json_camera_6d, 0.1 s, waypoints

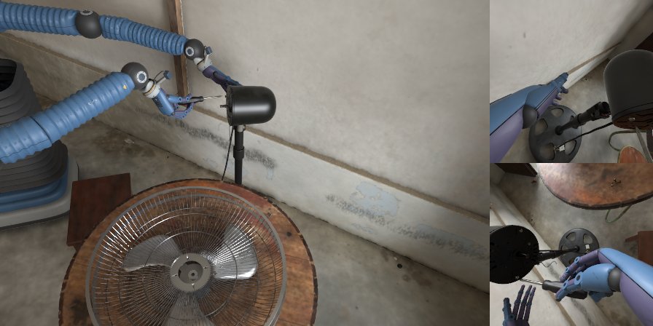R -209 -233 1276, 60 -24 77, 6 96 26, 17, tips 15 25 144, 24 54 143, 6 60 143, -9 35 58. L -95 -259 1408, 13 97 -23, -78 -4 -63, 5, tips 62 -120 84, 26 -137 132, -5 -143 138, -21 -132 135. Camera 1616, 5 -68 -73
{"right": {"position": [-0.209, -0.233, 1.276], "rotation": [0.801, 0.108, -0.589, 0.060, 0.965, 0.257], "gripper": 0.017, "thumb": [0.015, 0.025, 0.144], "index": [0.024, 0.054, 0.143], "middle": [0.006, 0.060, 0.143], "ring": [-0.009, 0.035, 0.058]}, "left": {"position": [-0.095, -0.259, 1.408], "rotation": [0.616, -0.254, -0.745, -0.778, -0.045, -0.627], "gripper": 0.005, "thumb": [0.062, -0.120, 0.084], "index": [0.026, -0.137, 0.132], "middle": [-0.005, -0.143, 0.138], "ring": [-0.021, -0.132, 0.135]}}

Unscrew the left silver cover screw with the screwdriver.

{"right": {"position": [-0.210, -0.237, 1.281], "rotation": [0.790, 0.148, -0.596, 0.033, 0.959, 0.281], "gripper": 0.002, "thumb": [0.016, 0.050, 0.142], "index": [0.022, 0.044, 0.139], "middle": [0.005, 0.045, 0.136], "ring": [-0.009, 0.035, 0.059]}, "left": {"position": [-0.095, -0.259, 1.408], "rotation": [0.614, -0.255, -0.747, -0.779, -0.042, -0.626], "gripper": 0.006, "thumb": [0.062, -0.121, 0.084], "index": [0.026, -0.138, 0.132], "middle": [-0.005, -0.143, 0.138], "ring": [-0.021, -0.133, 0.135]}}
